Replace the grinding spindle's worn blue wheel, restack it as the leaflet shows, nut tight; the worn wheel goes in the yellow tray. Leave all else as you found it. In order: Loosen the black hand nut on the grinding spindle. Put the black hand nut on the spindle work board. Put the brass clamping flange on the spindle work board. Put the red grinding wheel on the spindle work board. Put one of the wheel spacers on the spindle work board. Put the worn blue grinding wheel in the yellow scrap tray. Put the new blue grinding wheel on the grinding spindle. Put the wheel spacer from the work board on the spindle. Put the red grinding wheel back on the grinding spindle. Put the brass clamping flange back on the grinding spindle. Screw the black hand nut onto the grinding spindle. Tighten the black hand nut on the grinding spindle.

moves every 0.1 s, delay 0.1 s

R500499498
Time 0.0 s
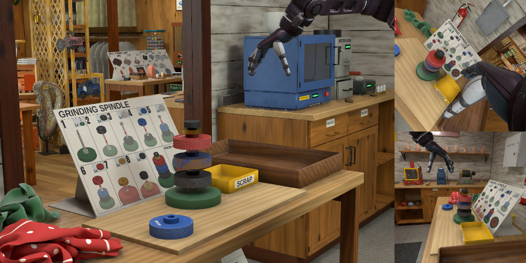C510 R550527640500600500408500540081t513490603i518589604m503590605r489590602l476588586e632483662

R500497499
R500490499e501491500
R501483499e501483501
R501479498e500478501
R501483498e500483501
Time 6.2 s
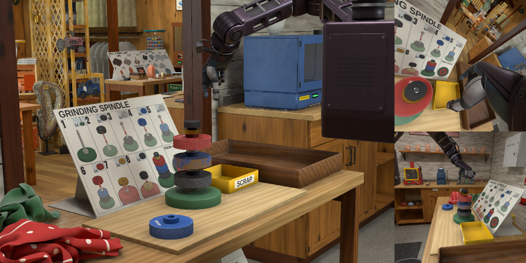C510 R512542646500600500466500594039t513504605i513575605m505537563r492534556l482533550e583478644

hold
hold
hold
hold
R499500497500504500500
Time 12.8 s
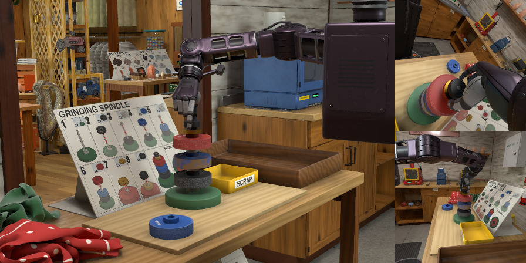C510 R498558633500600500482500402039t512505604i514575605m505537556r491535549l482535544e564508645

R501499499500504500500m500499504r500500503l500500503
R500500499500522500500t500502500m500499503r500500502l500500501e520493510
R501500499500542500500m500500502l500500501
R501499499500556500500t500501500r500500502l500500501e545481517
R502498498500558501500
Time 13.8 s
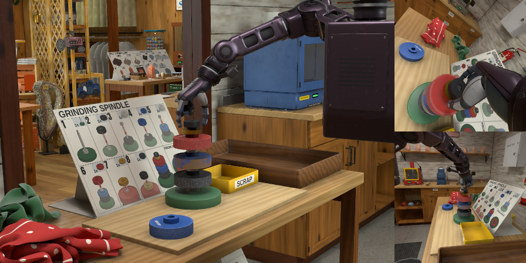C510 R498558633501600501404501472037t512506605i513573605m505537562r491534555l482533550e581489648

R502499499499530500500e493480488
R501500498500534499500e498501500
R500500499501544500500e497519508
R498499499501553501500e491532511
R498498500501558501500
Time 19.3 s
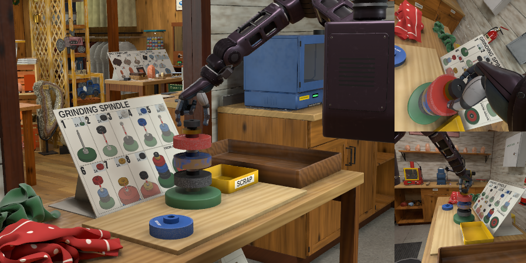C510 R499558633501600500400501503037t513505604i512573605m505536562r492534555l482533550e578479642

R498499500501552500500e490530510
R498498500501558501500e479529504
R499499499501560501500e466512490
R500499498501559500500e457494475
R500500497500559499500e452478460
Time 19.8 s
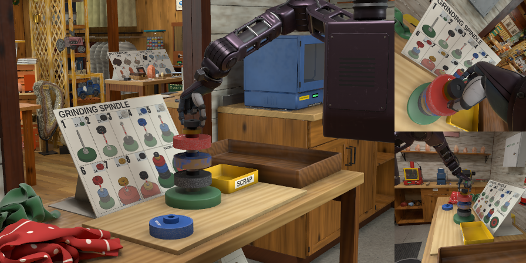C510 R499558634500600499434500575037t513505604i512573605m505536562r492534555l482533550e571488644

R501499497500559499500e451473449
R501498499501561500500e454481450
R501498499501561499500e458492452
R500499498500552499500t500509500i500491500e465498458
R499499497500529500500t500512500i500488500
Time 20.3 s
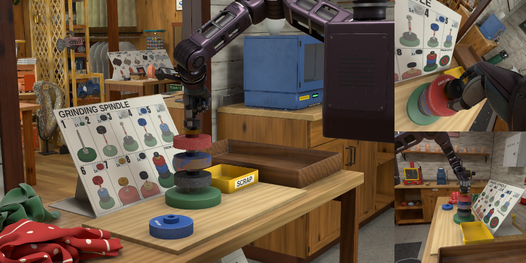C510 R499558634500600500525500597037t513505604i512573605m505536562r492534555l482533550e550480623

R500498498500508500500t500511500
R502499499500497500500t500502500i500497500
R501499499500494500500t500507499i501491499m500500498r500500499l500501498
R500499498500491500500t500515497i502485497m500500497r500500497l501500498
R500499498500483500500t499512498i501489498l501500498
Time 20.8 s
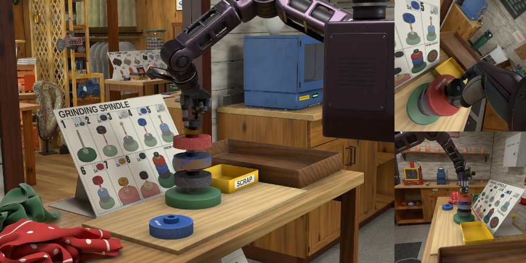C510 R499558634500600500546500589025t514513605i512565606m505536562r492534555l482533550e546479617

R501500499500465500500t499505499i501495499m500500497l501500498e520494520
R501499499500448500500r500500498l500500498e532494532
R501499499500438500500t499506499i501494499m500500497r500500498l500500498e543503545
R501500498500436500500t499508499i501492499r500500498l500500498e550517553
R500500498499436501500t499510499i501490499m500500497r500500498e556535558
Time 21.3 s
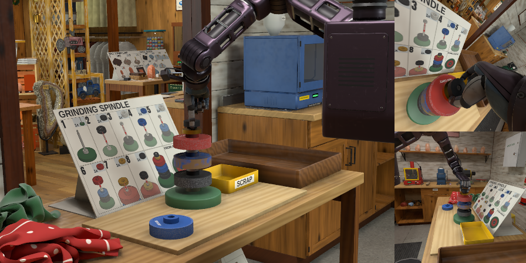C510 R499558634501600500486500599025t514513604i513565605m505536557r492534551l482533546e556477627

R500499498499436501500t499512498i502487498r500500498l500501498e556540551
R501499499500436501500t500513498i502485497m500500498e553537539
R501499499500439501500t500514498i502483497m500501498r499501499
R500500499500444500500t500514497l500501499
R500500499499451500500i502484497r500501499
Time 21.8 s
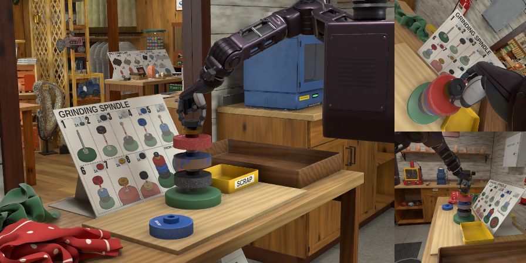C510 R499558634501600500408501539023t513515604i513565605m505537553r492534549l482534544e579491648

R500500499500454501500r500501499e512521509
R500499499499455501500
R500499499500455500500t500511498i501488498r500501499
R500499499500450500500
R500499499500443500500t500512498i501486497r500501499
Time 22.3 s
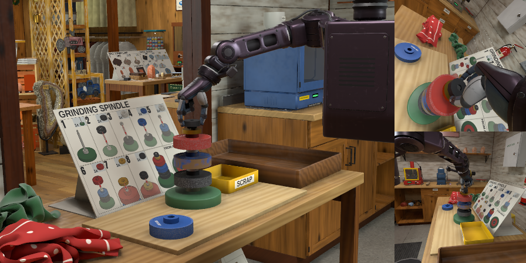C510 R498558634501600500407501465024t513515604i513564605m505537553r492535547l482535543e583501652

R500499499499438500500t501514498i502485497
R500500498499436500500t500513498i502486497e450510480
R500500497499451500500t500506499i501493499e457495479
R500499498500471500500t500499500i500501500
R501499498501489500500t499498500i499503500e488490493
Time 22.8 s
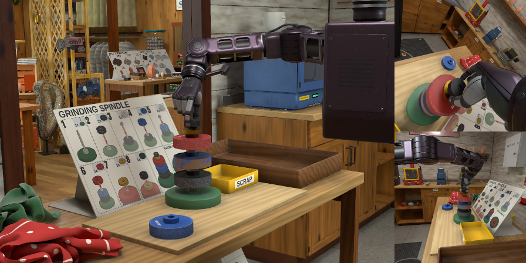C510 R498558633500600499472499404024t514514604i513564605m505537553r492536547l482535543e567509646

R501499499t499496500i500505500
Rt499492500i500508500m500499503r500499503l500499502
Rt499493500i500506500m500500505l500498504
Rt500496500m500500506r500499506l500499503
R501500499500506500500m500500505r500499504
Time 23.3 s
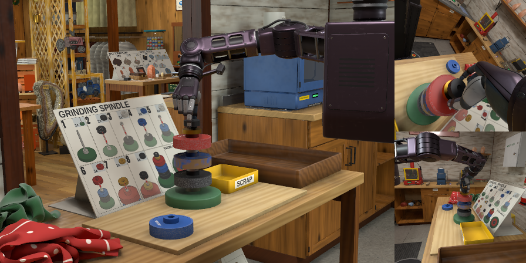C510 R498558633500600500482500402036t513506604i513572605m505537555r492535549l482534545e564506644

R501500499500526500500m500500504r500500503l500500501
R501499499501545500500t500501500m500500503r500500502l500500501
R501498499501557500500m500500502l500500501e544481516
R501498498500558501500r500500502l500500501e537472509
R500499497499554501500l500500501
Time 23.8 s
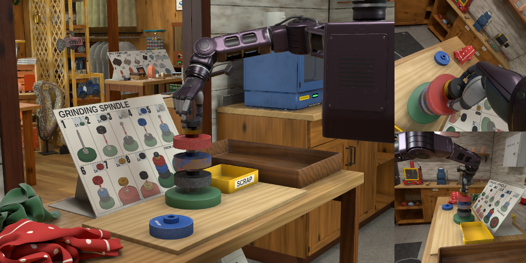C510 R498558634501600501439501421037t513506604i513573605m505537562r492534554l482533547e575503649

R500499497499550501500l500500501e511453490
R500499498500543501500r500499501l501500502
R501498499500536500500e490451477
R501499498500530500500e491471484
R501500498500528500500e495488492
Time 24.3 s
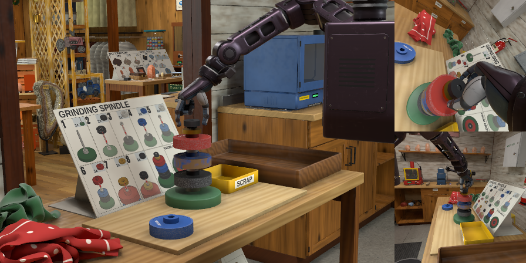C510 R498558634500600500401500486036t513506604i513573605m505537562r492534556l482533549e579482644

R501500499500534500500e498504501
R500499499500544500500e497519508
R499498499500553501500e490530510
R499499499501557501500e478528503
R499499499501560500500e465512489
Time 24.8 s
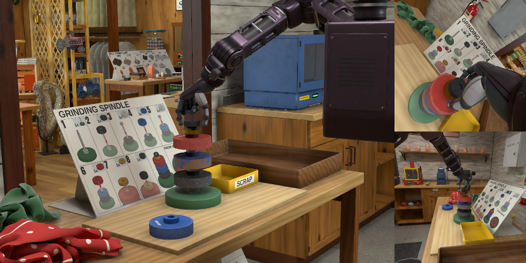C510 R499558633501600500411501546036t513506604i513573605m505537562r492533556l482533550e576484645

R499500498500560500500e456492474
R500500497500560500500e451476458
R501499498501560499500e451471448
R501498499501560499500e455483451
R500498499501560499500e458493452
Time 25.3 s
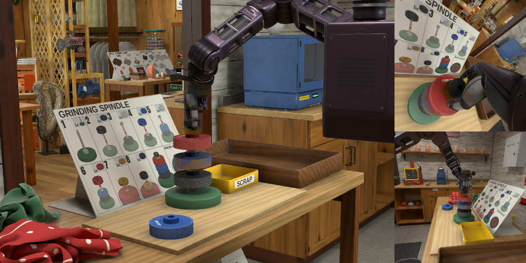C510 R499558633500600499487501599036t513506604i513573605m505537562r492533556l482533550e558481632

R500500498500549500500t500511500i500488500e467499460
Rt500504500i500495500r500500499
R500498498500506500500
R501498498500496500500t499503500i500495500
R501499499500494500500t500503500i500495500
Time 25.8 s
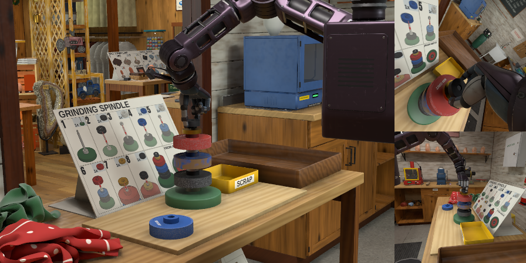C510 R498558633500600500548500588028t513511604i512567605m505537562r492533555l482533550e545479617

R500500499500492500500t500503500i500495500
R500500498500481500500i500498500
R500500498500463500500t500508499i501491499m500500499r500501499l500500499e522494522
R500499499500446500500t500515498i502484497m500500497r500500498l500500498e533495534
R501499499500439500500t501517497i503481496r500500497e543504546
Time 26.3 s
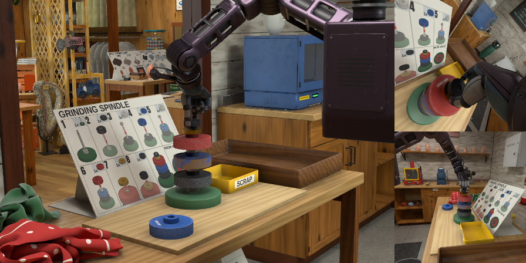C510 R499558633500600500523500597024t513514604i512564605m505537562r492534555l482533550e549477620

R501499498500436500500t501519496i503480495m500500497l500500498e550518553
R500500497499436501500m500500497r500500498l501500498e556536558
R500499498499437501500t500518496r500500498e556540550
R500499498500438501500m500500497r500500498l500500498e551536537
R500499498500440500500
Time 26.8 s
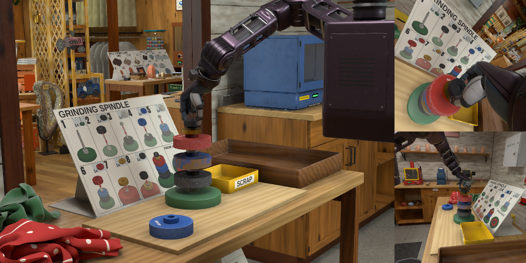C510 R498558634501600499429501571022t513515604i512563605m505537557r492533551l483533546e572486644

R501499498500445500500m500500498r500500498l500500498
R500499499499452500500m500500498r500501498
R500499499499455501500e511523509
R500499499499455501500e505534509
R500500499499454500500
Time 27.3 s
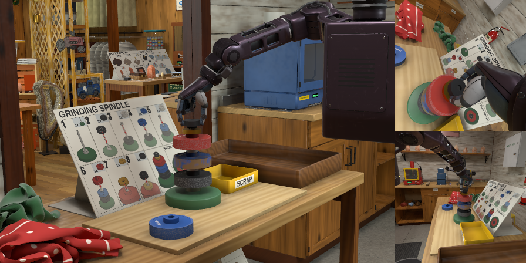C510 R498558633501600501400501491023t512515604i513563605m505537554r492534549l482533544e584495651

R500500499500449500500m500501499r499501499l500501499
R500499498500443500500
R500499498500438500500
R501500498499437500500t500516497i502483496r500501499e448506480
R501500498499452500500t500507499i501493499e457489479
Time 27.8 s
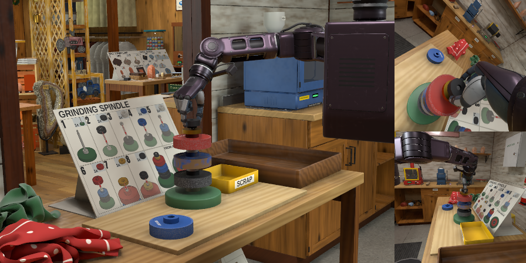C510 R498558634500600500441501419023t513515604i513563605m505538553r491535548l482534543e575510650

R500499498500473500500t500499500i500501500r500499500
Rt500497500i500503500r500499501e488491493
R501499499501498500500t499496500i500505500
Rt499492500i500509500m500499504r500500502l500499503
Rm500498506r500499505
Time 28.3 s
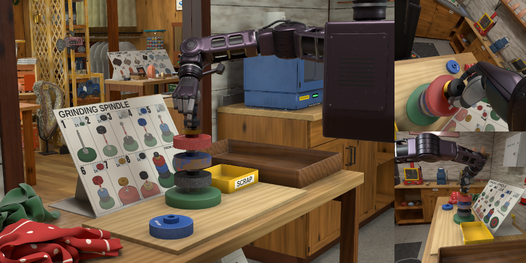C510 R498557633500600499482499402028t513511605i513566605m505538553r492535548l482534543e564506644

Rt500496500i500504500m500498506l501498503
R500499498501508500500t500499500m500500505l500499504
R500499499501527500500m500501504r500500502l500500503
R501500499501546500500r500500502e540486517
R502499499500557500500l500500501
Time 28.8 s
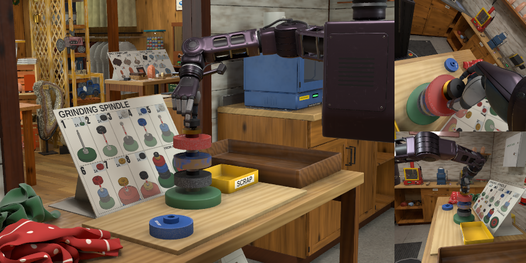C510 R498558633500600501469501405037t513505605i513573605m505536561r492534553l482532548e567505646

R502499498499559501500r500500502e538469508
R500498498499556501500
R499499497500551501500l501500501
R500499497500542501500
R501499498500534501500e491457479
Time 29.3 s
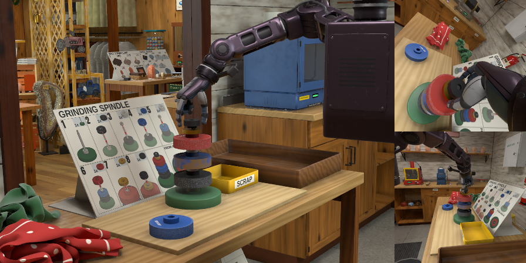C510 R498558634501600500406501465037t513505605i513573605m505537562r492533556l482532550e580490648

R502498499500530500500e493473485
R501499499499529500500e495489493
R500500499500536500500e498507503
R499500499500546500500e496522509
R499499499501555501500e489532510
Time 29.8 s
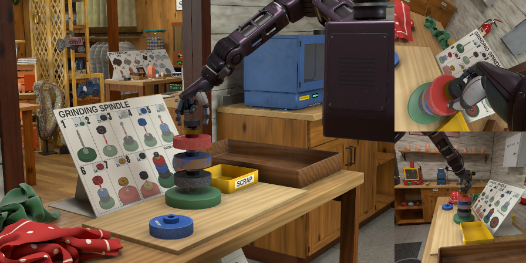C510 R499558633501600499401501517037t513505605i513573605m505537562r492534556l482532550e578479643

R499498499501558501500e475525500
R500499499501560500500e463508486
R500499498500560500500e455487470
R500500497500559499500e451474456
R500499498501560499500e451473447
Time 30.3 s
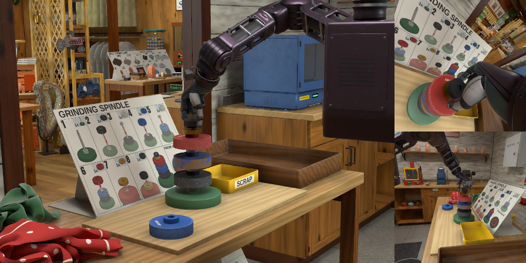C510 R499558634500600499455501589037t513505605i513573605m505537562r492534556l482532550e566486640

R500498499501560499500e456486452
R501498499501560500500e460495453
R500499498500544500500t500511500i500489500e471498463
hold
R500498498500503500500t500510500i500490500
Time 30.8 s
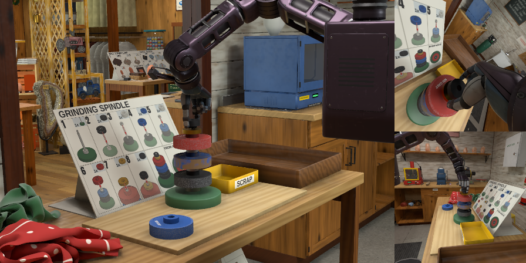C510 R499558634500600500544500590034t513507605i513571606m505537562r492534556l482532550e546479618

R502499499500496500500t500501499i500497499
R501499499500493500500t500507498i501491498m500500498r500500498l500500498
R500499498500491500500t500515497i502485497m500500497
R500499498500478500500t501517497i502485497r500500497
R501499499500459500500t500519496i502482496m500500497l501500498e525494526
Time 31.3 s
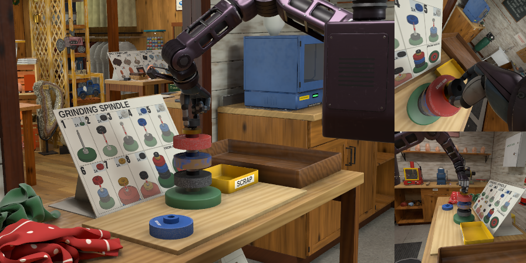C510 R498558634500600500542500591023t513514604i513563605m505537560r492534554l482533549e546478617

R501499499500444500500r500500498e536496537
R501499499500437500500m500500497r500500498l501500498e546508550
R500499498500436500500i502482496r500500498l500500498e551523555
R500499498499436501500e558539559
R501499499499437501500m500500498r500500498l500500498e555539547
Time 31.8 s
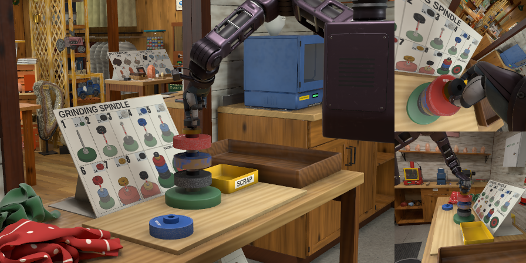C510 R498558633501600500460501592022t514515604i512563605m505537556r492533551l483533546e562479634

R501499499500436501500e552535536
R501499499500441501500
R501499499500447501500m500501498r500501498l500501499
R500499499500452500500
R499499499500454500500e508524508
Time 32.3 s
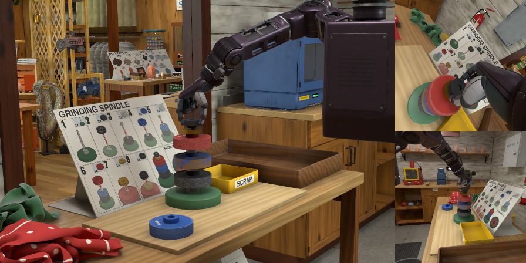C510 R498558633501600500402501518022t514516604i512563605m505537554r492533549l482533544e582493650

R500499500499455500500
R500499500499454501500
R500500500499448500500t499517496i503481495r499501499l500501499
R500499499499441500500
R500500499499437500500
